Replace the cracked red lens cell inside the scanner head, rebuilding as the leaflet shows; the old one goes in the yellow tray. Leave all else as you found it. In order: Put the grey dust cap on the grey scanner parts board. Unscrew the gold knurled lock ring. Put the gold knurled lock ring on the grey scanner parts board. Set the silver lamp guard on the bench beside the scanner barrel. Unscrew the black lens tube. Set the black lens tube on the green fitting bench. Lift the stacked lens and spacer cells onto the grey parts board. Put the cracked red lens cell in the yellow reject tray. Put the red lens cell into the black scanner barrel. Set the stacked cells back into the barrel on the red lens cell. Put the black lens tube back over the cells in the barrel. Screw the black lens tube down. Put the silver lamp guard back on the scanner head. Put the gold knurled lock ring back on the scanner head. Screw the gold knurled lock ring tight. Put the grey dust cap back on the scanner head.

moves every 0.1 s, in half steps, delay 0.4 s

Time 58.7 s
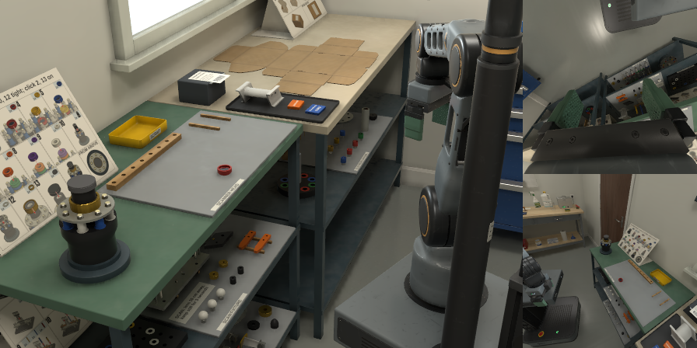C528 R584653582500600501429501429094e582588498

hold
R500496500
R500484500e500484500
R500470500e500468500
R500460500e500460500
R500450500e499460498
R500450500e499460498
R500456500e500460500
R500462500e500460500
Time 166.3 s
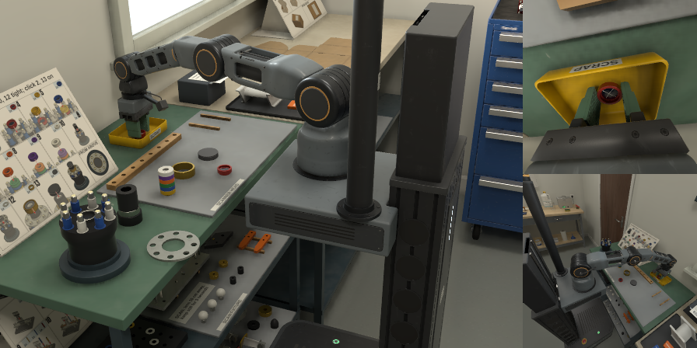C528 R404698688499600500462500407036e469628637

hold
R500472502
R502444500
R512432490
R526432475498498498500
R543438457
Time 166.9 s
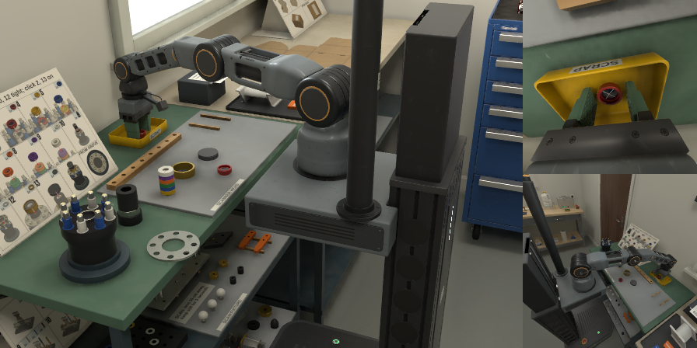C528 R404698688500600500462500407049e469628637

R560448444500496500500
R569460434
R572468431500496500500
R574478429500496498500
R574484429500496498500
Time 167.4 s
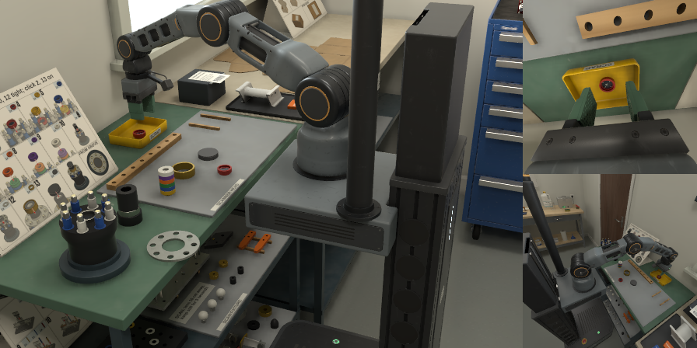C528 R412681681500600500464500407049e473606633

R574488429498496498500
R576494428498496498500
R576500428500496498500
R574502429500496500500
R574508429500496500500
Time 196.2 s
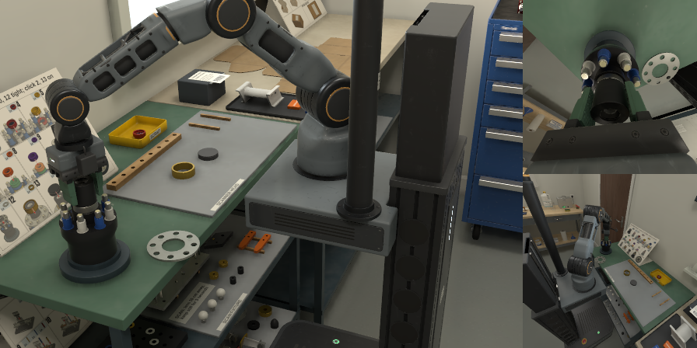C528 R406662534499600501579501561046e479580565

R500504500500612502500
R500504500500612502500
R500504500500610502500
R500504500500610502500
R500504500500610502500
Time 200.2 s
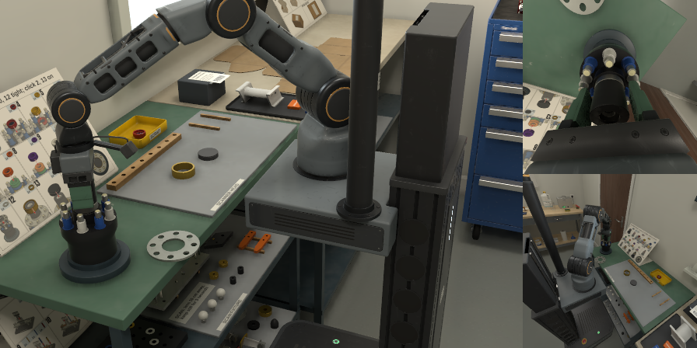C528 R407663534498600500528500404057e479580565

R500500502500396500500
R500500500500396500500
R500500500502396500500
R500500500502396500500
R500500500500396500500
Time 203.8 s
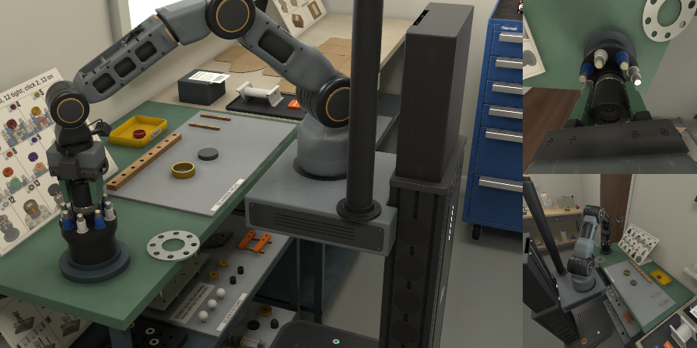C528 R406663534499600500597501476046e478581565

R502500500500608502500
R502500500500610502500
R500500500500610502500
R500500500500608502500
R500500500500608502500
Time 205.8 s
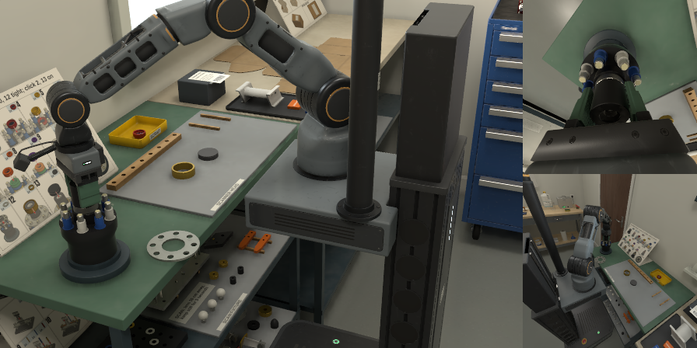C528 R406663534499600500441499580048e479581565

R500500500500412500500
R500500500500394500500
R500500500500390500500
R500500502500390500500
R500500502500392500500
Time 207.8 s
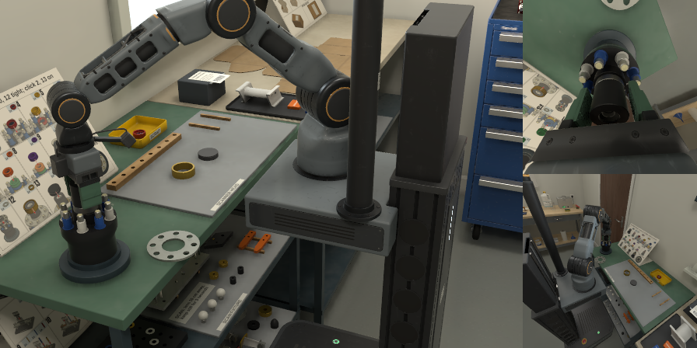C528 R407663534499600500569501428056e479580565

R500500500502390500500
R500500500500390500500
R500500502500392500500
R500498502500392500500
R500498500500390500500
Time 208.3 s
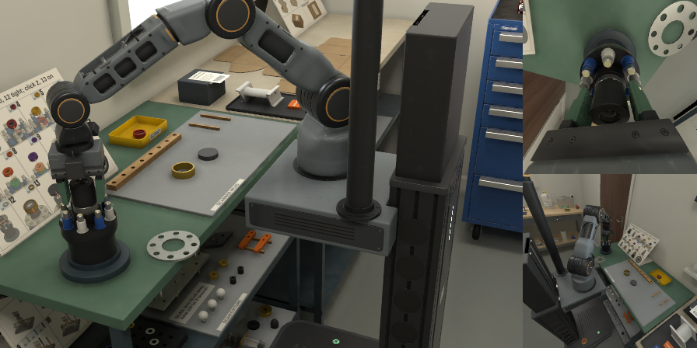C528 R406663534499600500597501523056e478581565

R500500500500390500500
R500500500500398500500
R500500500500438500500
R500500500500478500500
hold
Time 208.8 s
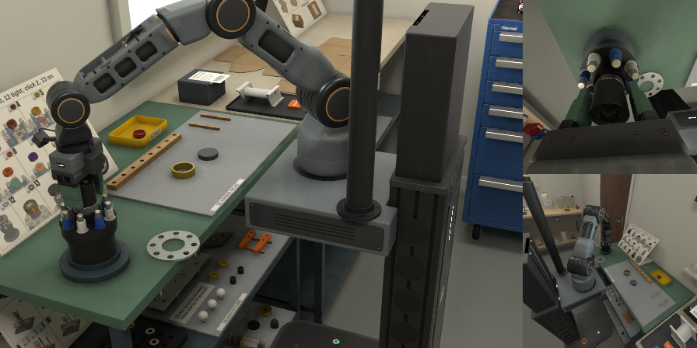C528 R406663534499600500529500596056e479581565

R500500500500502500476
R500500500500502500500
hold
hold
hold
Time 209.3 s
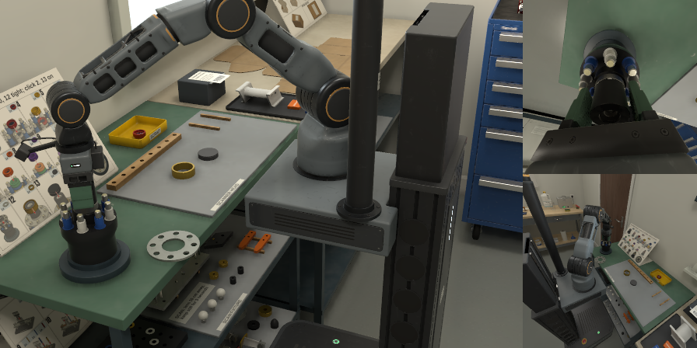C528 R406663534499600500480500598056e479581565

hold
hold
hold
hold
hold
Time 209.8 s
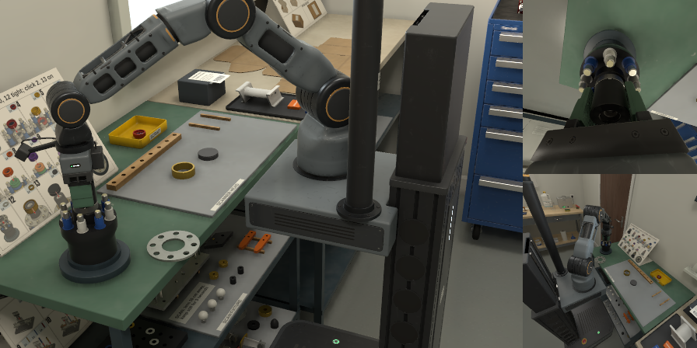C528 R406663534499600500481500598046e479581565

R500500500500546500500
R500500500500592500500
R500500500500608500500
R500500500500608500500
R500500500500610500500
R500500500500610500500
R500500500500608500500
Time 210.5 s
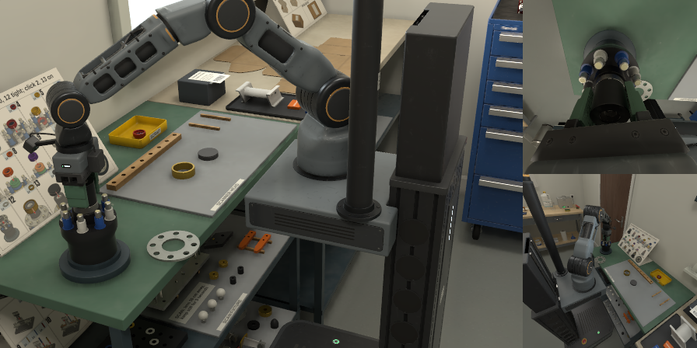C528 R406663534499600500525500597046e478581565

R500500500500608502500
R500500500500610502500
R500500500500610502500
R500500500500610502500
R500500500500610502500
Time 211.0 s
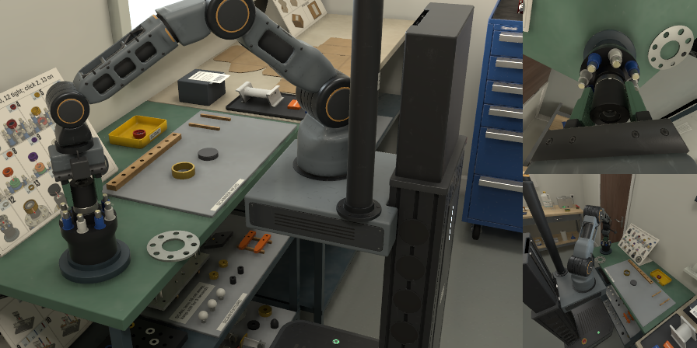C528 R406663534499600500596501528046e478581565

R500500500500608502500
R500500500500608502500
R500500500500610502500
R500500500500610502500
R500500500500610502500
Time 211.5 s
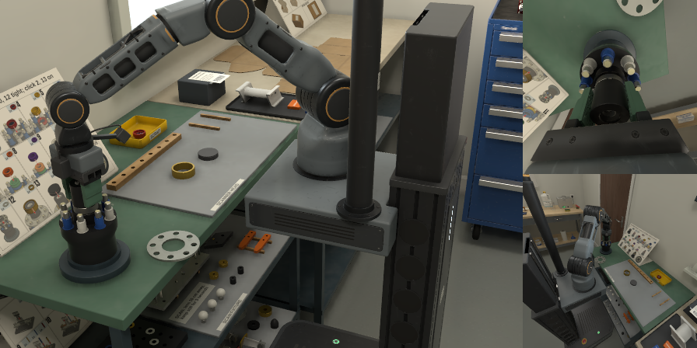C528 R406663534499600500572501430046e478581565

R500500500500608502500
R500500500500608502500
R500500500500610502500
R500500500500610502500
R500500500500610502500
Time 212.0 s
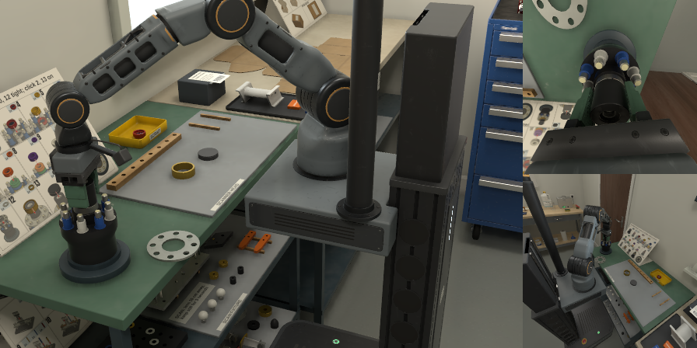C528 R406663534499600500476500403046e478581565

R500500500500608500500
R500500500500608500500
R500500500500610500500
R500500500500610500500
R500500500500610500500
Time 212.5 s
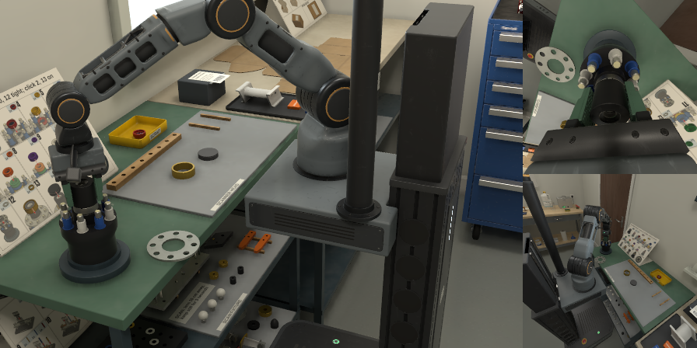C528 R406664534499600500404499472046e478581565

R500500500500602500511
R500500500500562500500
R500500500500522500500
hold
hold
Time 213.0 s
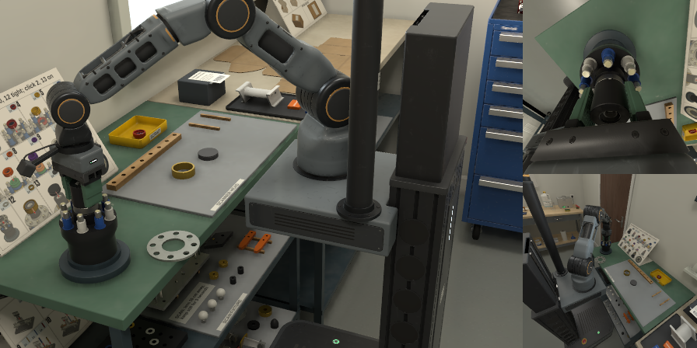C528 R406664534499600500427499568046e478581565

hold
R500500500500492500500
R500500500500454500500
R502500502500416500500
R502498502500398500500
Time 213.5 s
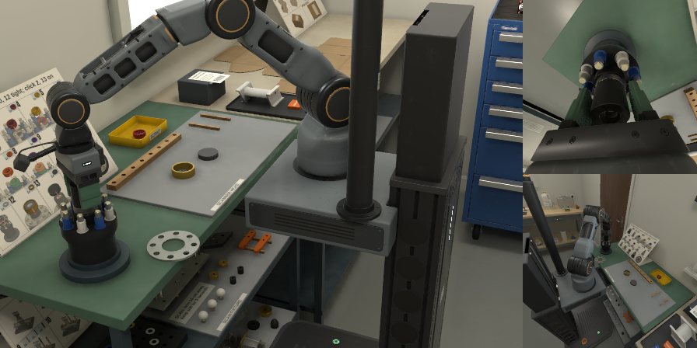C528 R406664534499600500441499580057e478581565

R500498500500394500500
R498500500500394500500
R500500500500394500500
R500500500500394500500
R500500500502394500500
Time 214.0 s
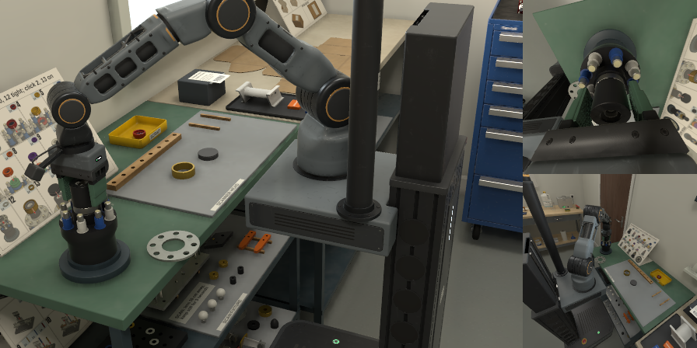C528 R407663534499600500404499529057e479580565

R500500500502396500500
R500500500500396500500
R500500500500394500500
R500500502500394500500
R500500500500394500500
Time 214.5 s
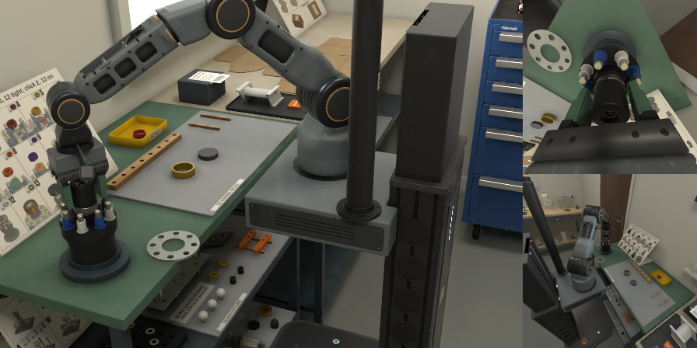C528 R406664534499600500425499434057e478581565

R500498500500394500500
R500500500500394500500
R500500500502396500500
R500500500502396500500
R500500500500394500500
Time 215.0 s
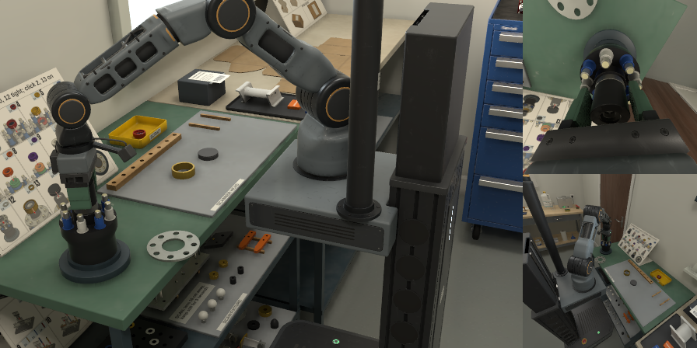C528 R406664534498600500515500401057e479581565

R500500502500394500500
R500500502500402500500
R500500500500440500500
R500500500500480500500
hold
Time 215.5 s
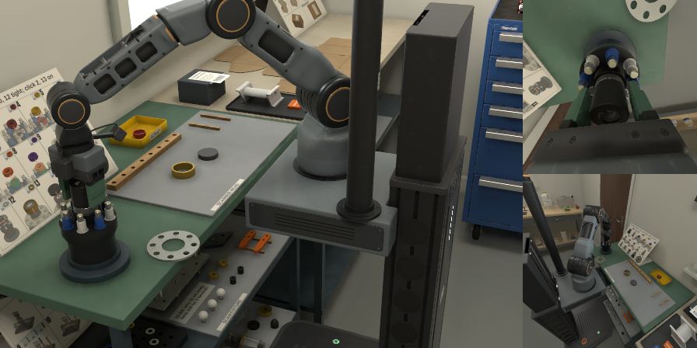C528 R407664534499600500592501460057e479581565

R500498500500500500476
hold
hold
hold
hold
hold
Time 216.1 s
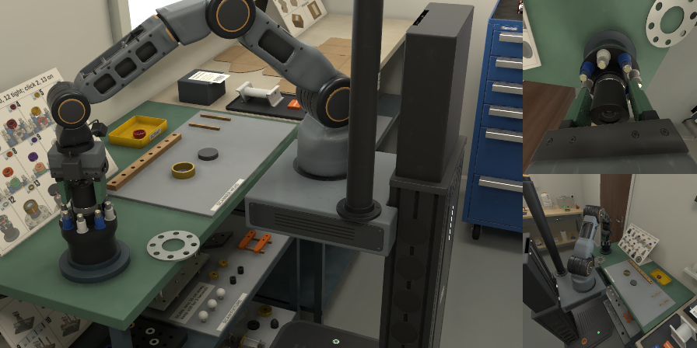C528 R407664534499600500600501496057e479581565

hold
hold
R502500500500540500500
R502500500500580500500
R500500500500592500500
R500500500500592500500
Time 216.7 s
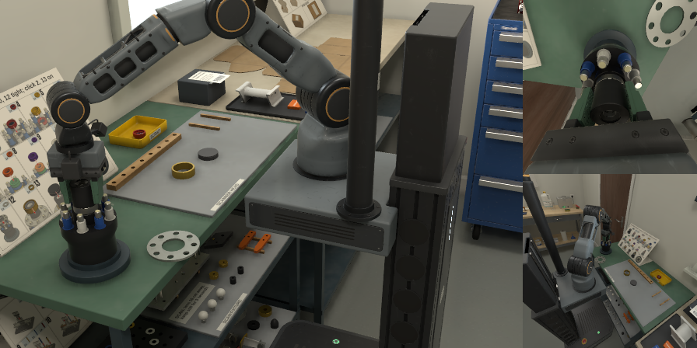C528 R406663534499600500600501496046e479581565

R500500500500594500500
R500500500500594500500
R500500500500592500500
R500500500500590500500
R500500500500576500500
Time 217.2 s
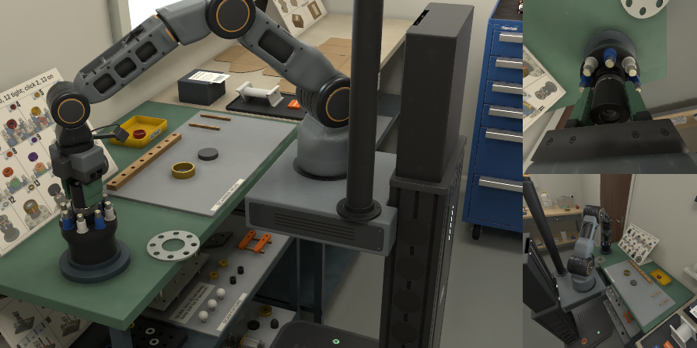C528 R406663534499600500577501436046e479581565

R500500500500560500500
R500500500500544500500
R500500500500530500500
R500500500500516500500
hold
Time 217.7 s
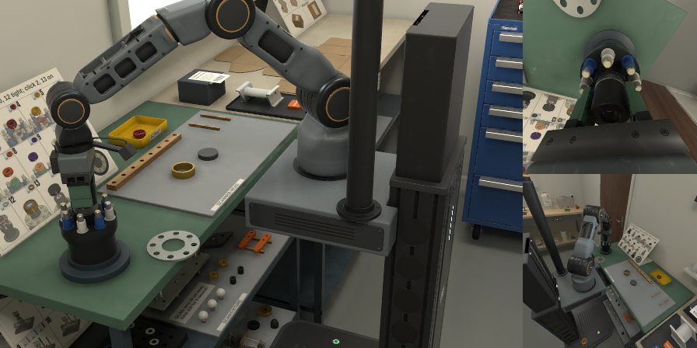C528 R407663534499600500506500400046e478581565

hold
R502500500500514500500
R502500500500524500500
R500500500500522500500
hold
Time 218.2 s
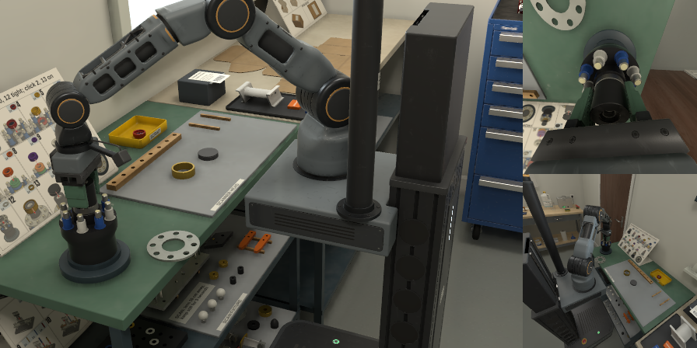C528 R406663534499600500483500401046e478581565

hold
R500500500500508500510
hold
hold
hold
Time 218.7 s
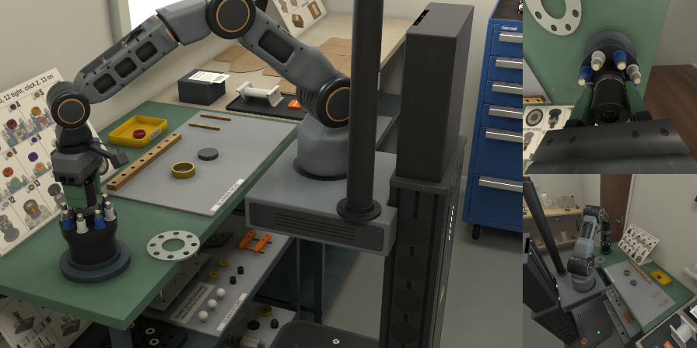C528 R407663534499600500475500403046e479581565

hold
hold
R500480500
R500460500
R500448502
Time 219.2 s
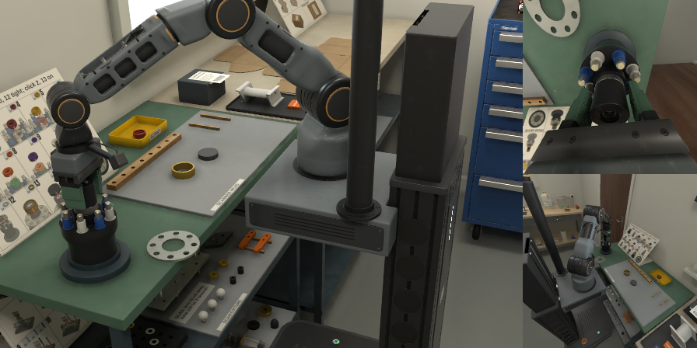C528 R407664534499600500472500404056e479581565

R504446501502496500500
R517446503513474493500
R536452505524450485500
R556468508532432478500
R573486510539420470462
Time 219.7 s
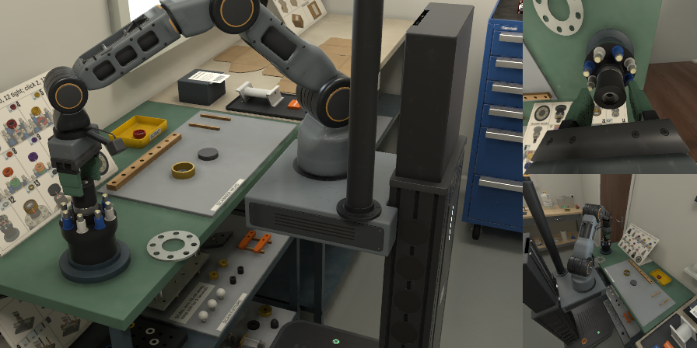C528 R407655534499600500472500404056e480579566

R578502512540414466500
R573510510540412462500
R569516511541414460500
R565520510541416458500
R561522509542416455500
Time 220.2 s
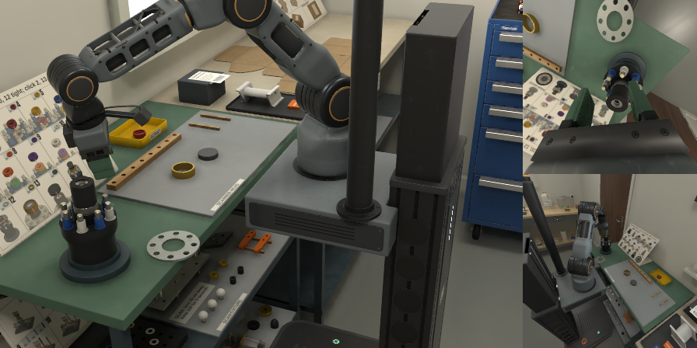C528 R421646536509595530530526408056e486575563

R557524510544418453500
R552526508544422453500
R550526507546424453500
R548528505549426450500
R545530504551430449500
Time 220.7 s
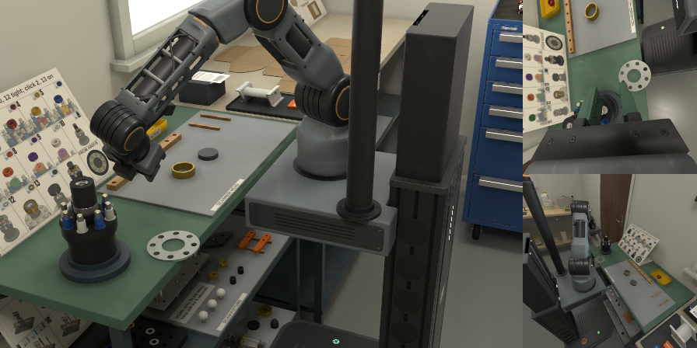C528 R438651539500572569593525474026e493575555

R543534502554432451500
R541538502558432452500
R539542501562434452500
R538546497564438453500
R536552495567440457500
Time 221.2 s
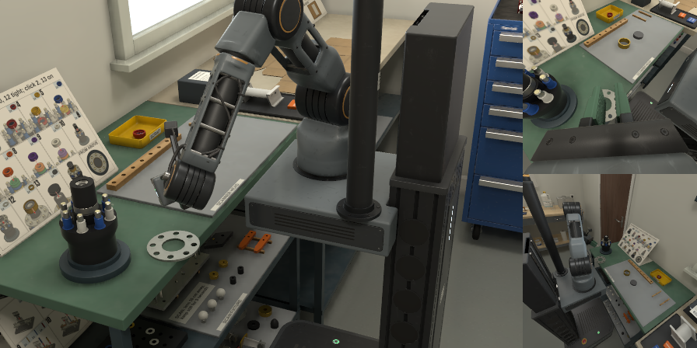C528 R452659540469540586587474543018e499577545

R532558496570440460500
R526568495572442464500
R519576494571446468500
R511576494555460477500
R506568497534474487500
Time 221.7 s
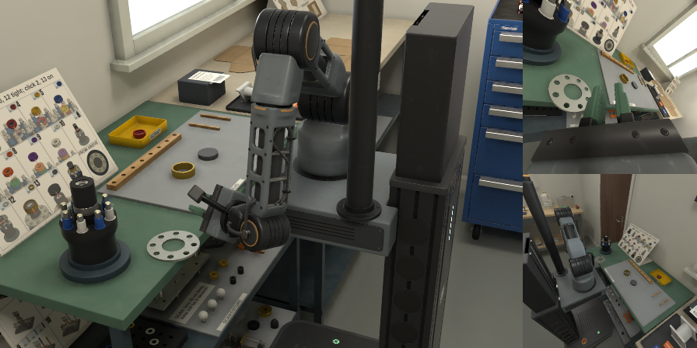C528 R462672540430511570531416544018e507586532

R500540500517488493500
R500514500
hold
R500500500498500500500
hold
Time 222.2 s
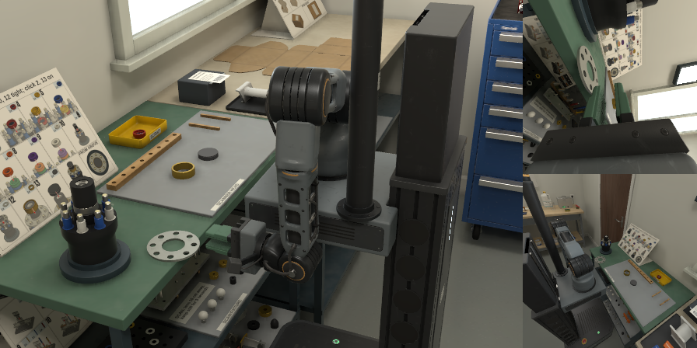C528 R466692538409499541502400501018e512606517

R498502502
R491516506
R481532510
R476540511500498498500
R478540510
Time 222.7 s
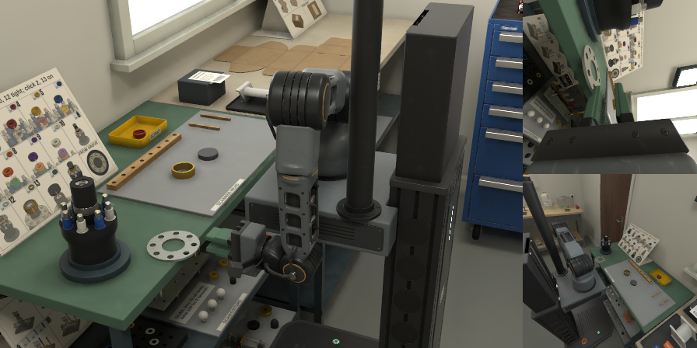C528 R466692538408499540501400501018e512608517

R480526510
R480510510
R483502507
R487502507
R493500503
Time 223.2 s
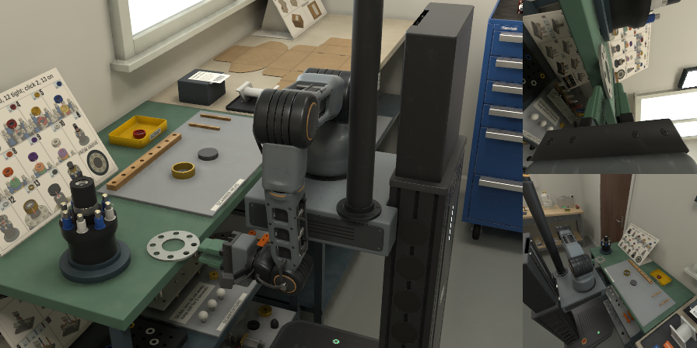C528 R461701541408500540501400501018e506616516

hold
hold
R500500500500500500482
hold
hold
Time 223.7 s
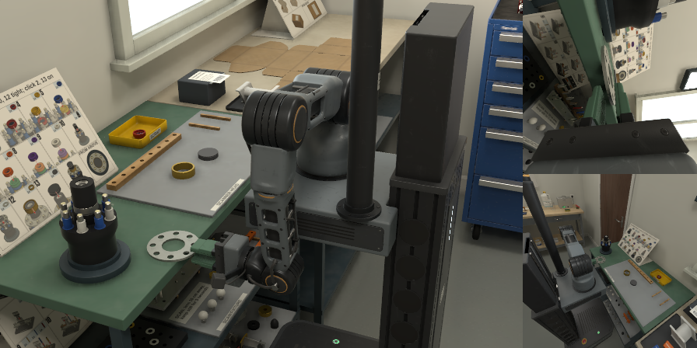C528 R457702542408500540501400501018e501618517

hold
hold
hold
hold
hold
R500482500
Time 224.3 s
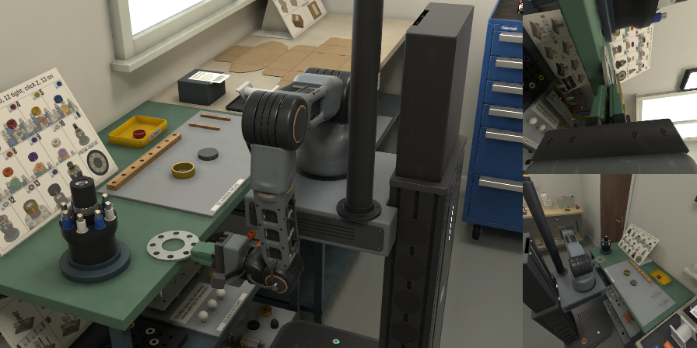C528 R457702542408500540501400501005e501617518

R500464500
R500454500
R500448500
R498428500
R496410501
R494400499
R489398496
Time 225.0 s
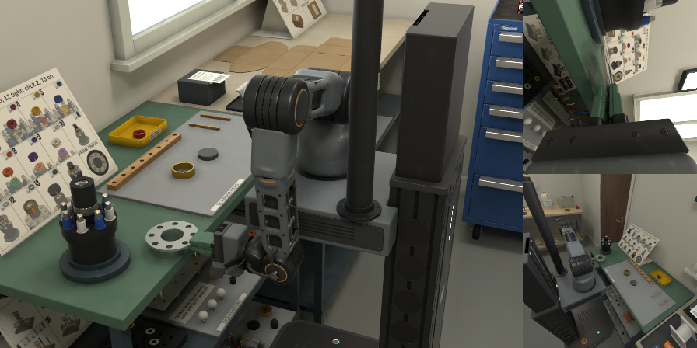C528 R457694542408500539500400501005e502611519

R482400493
R476402492
R467406488
R459410486
R448416482500498502500
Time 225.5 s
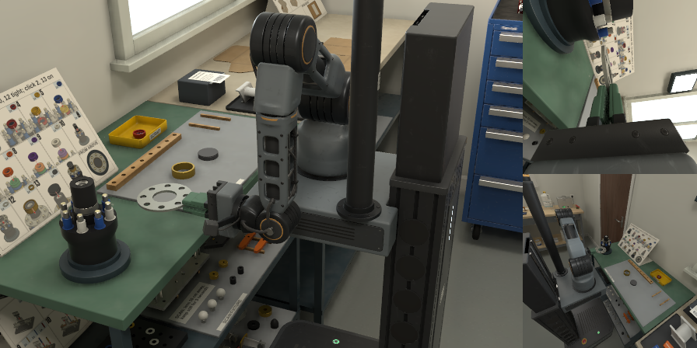C528 R455668542408501539500400501005e506587531

R441424479
R430436475
R419452473
R415480471
R419508471
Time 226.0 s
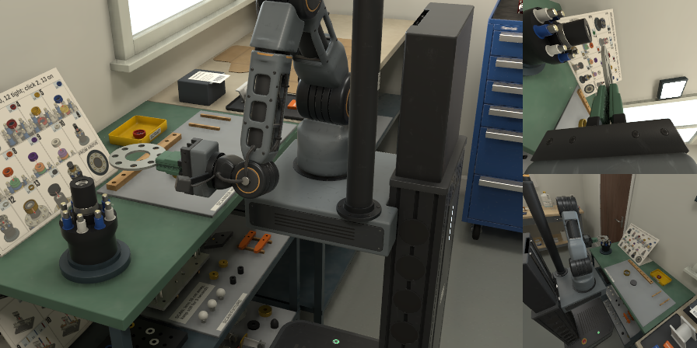C528 R444644538408500539501400501005e509569550

R438536475
R461556485500498500500
R482566493
R496566499500498500500
R500540500
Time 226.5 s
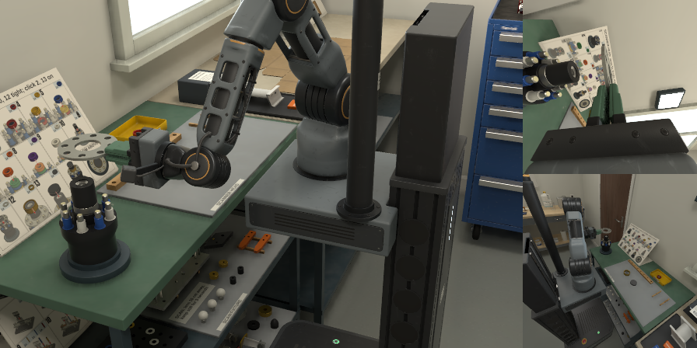C528 R422637530408499539501400501005e503570553

R500514500
hold
hold
R502504500502502502500
R502510500
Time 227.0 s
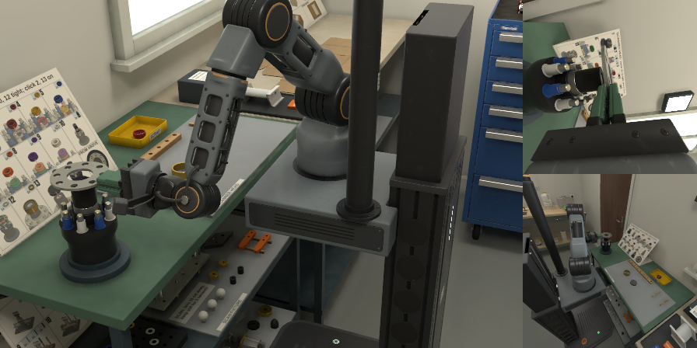C528 R418650529408499538501400500005e495580545

R500518498502502502500
R500520500
R500514500
hold
hold
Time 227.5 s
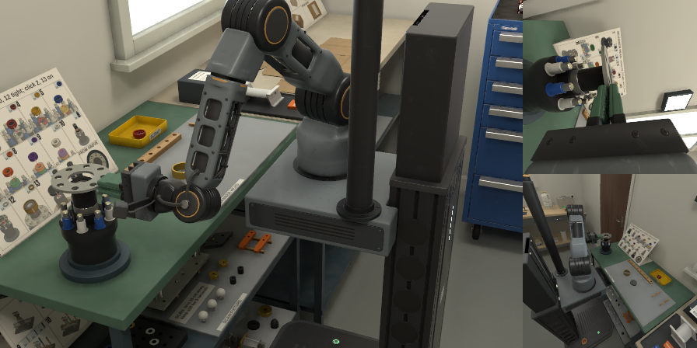C528 R419652529408498539502400500005e494581544

hold
R500528500
R500554500
R500546500
R500524502
R500510502
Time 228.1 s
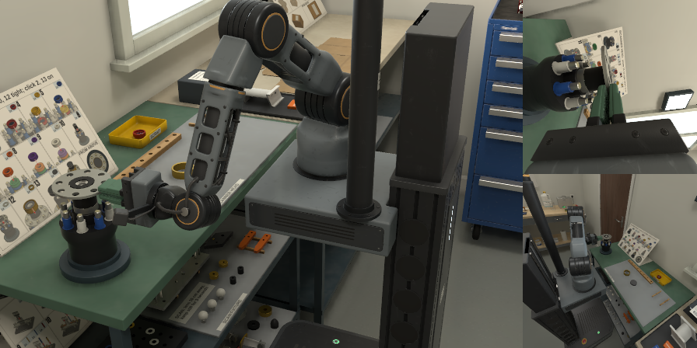C528 R419655529408498540502400499005e493583542

hold
hold
hold
R502506500
R502512500
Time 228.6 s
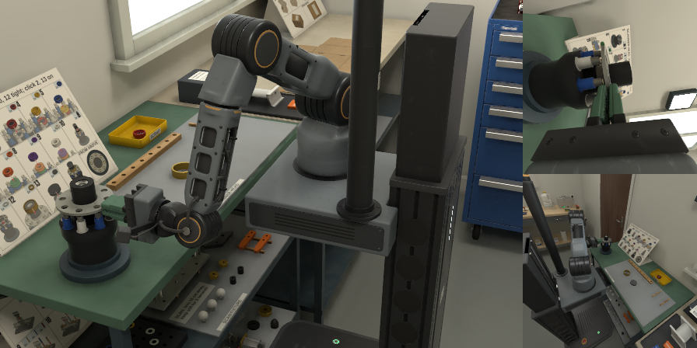C528 R418664529408498539502400499005e489590539

hold
R500502500
hold
hold
R500510500
R500518502
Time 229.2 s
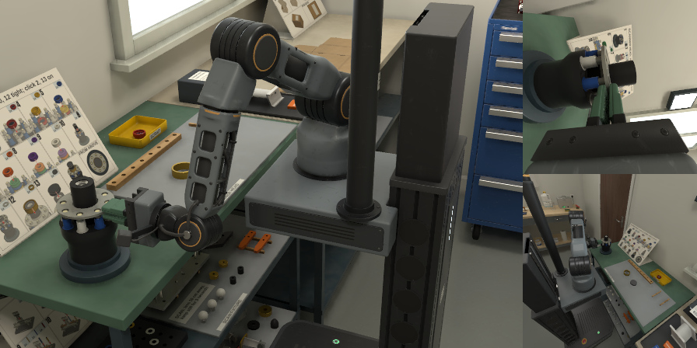C528 R419666529408498540502400499005e489591538

R500512500
hold
R500502500
hold
R500502500500500498513
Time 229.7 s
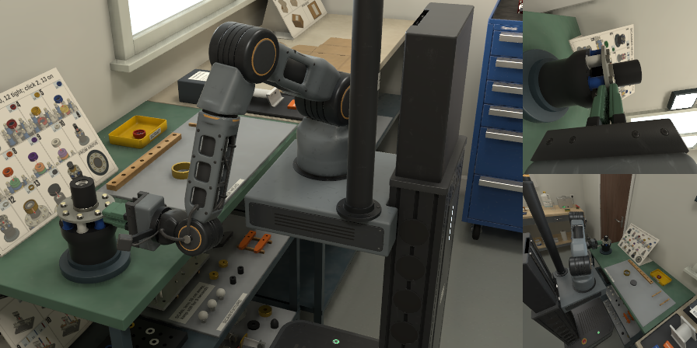C528 R419668529408498540502400499005e488593537

hold
hold
hold
hold
hold
hold
